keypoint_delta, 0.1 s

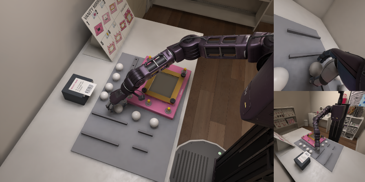R -53 904 533, 0 100 0, -93 0 -36, 53, tips 12 6 104, 20 72 105, 5 72 105, -8 34 56, -18 33 50. Base. Camera 943, 3 82 57, 100 -4 0

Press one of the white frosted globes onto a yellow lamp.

R500500500489499496509499504t500506500i500495500m500495500r500500500l500500500 B500500500
